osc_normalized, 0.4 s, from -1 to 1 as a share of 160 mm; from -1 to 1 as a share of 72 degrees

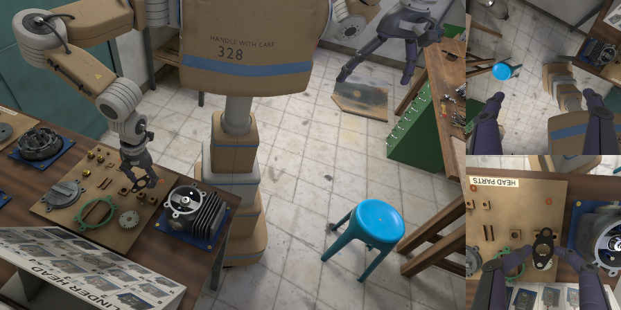R 332 -320 94, 1 0 -100, 44 90 0, 33, tips 0 -25 145, 0 24 146. L 345 220 485, 0 0 -100, 0 -100 0, 126, tips 0 75 146, 0 -74 147. Base. Camera 841 -165 790, -66 14 -74, 9 99 10

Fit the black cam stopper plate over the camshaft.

[0.216, 0.517, 0.117, 0.000, 0.000, 0.000, 0.72, 0.000, 0.000, 0.000, 0.000, 0.000, 0.000, 0.002, 0.003, -0.001, 0.000, 0.000, 0.000, -1.00, 0.000, 0.000, 0.000, 0.000, 0.000, 0.000, 0.000, 0.000, 0.000]
